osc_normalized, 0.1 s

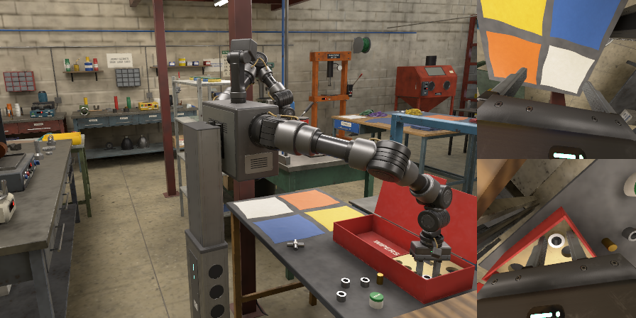R 440 -613 74, 0 0 -100, -88 48 0, 39. L 421 240 321, 0 0 -100, -100 6 0, 110. Base. Camera -575 -1353 773, 40 88 -25, 91 -42 -3

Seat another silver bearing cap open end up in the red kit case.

[0.000, -0.001, 0.062, 0.000, 0.000, 0.000, 0.29, 0.000, 0.000, 0.000, 0.000, 0.000, 0.000, -1.00, 0.000, 0.000, 0.000]
